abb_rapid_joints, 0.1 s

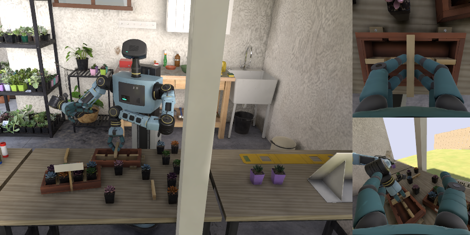R joints 23 36 -6 108 -66 70 -135, 480 -112 297, 16 98 -7, 98 -17 -12, 112, tips 19 -66 131, 19 66 131, -19 66 131, -19 -66 131. L joints 64 26 -76 115 -125 106 15, 416 63 82, 22 12 -97, 43 -90 -1, 9, tips 19 11 130, 19 -14 131, -19 -13 131, -19 11 131. Torso joints 668. Base. Camera 1606 856 886, -87 -31 -39, -36 93 5
T_ROB_R: MoveAbsJ [23.5,35.9,-6.3,108.3,-65.8,69.5,-135.1], vmax, fine, tool0;
T_ROB_R: g_MoveTo 111.7;
T_ROB_R: Set_thumb [18.6,-65.8,131.2];
T_ROB_R: Set_index [18.6,65.7,131.2];
T_ROB_R: Set_middle [-18.6,65.7,131.2];
T_ROB_R: Set_ring [-18.6,-65.7,131.2];
T_ROB_L: MoveAbsJ [63.9,26.5,-76.1,114.8,-124.7,105.8,15.3], vmax, fine, tool0;
T_ROB_L: g_MoveTo 8.7;
T_ROB_L: Set_thumb [18.6,11.0,130.1];
T_ROB_L: Set_index [18.6,-13.9,130.6];
T_ROB_L: Set_middle [-18.6,-13.5,130.8];
T_ROB_L: Set_ring [-18.6,11.4,130.6];
Set_torso [667.9];
Set_base [0.0,0.0,0.0];

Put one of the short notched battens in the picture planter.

T_ROB_R: MoveAbsJ [23.4,35.9,-6.2,108.3,-65.8,69.5,-135.2], vmax, fine, tool0;
T_ROB_L: MoveAbsJ [65.0,27.3,-78.7,114.4,-124.0,102.8,16.1], vmax, fine, tool0;
T_ROB_L: g_MoveTo 0.0;
T_ROB_L: Set_thumb [18.6,-5.9,121.9];
T_ROB_L: Set_index [18.6,13.4,116.0];
T_ROB_L: Set_middle [-18.6,13.8,115.3];
T_ROB_L: Set_ring [-18.6,-14.6,115.4];
Set_base [0.0,-0.1,0.0];
